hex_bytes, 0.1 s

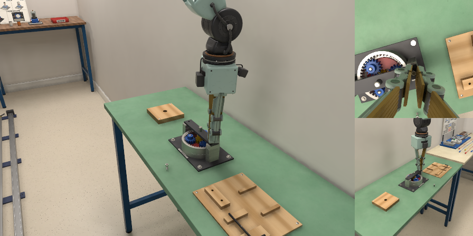R 115 473 769, 0 100 0, 8 0 -100, 9. Base. Camera 575, 0 47 88, 100 0 0

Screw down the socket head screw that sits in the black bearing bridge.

8008008008007FF882F4A800800800
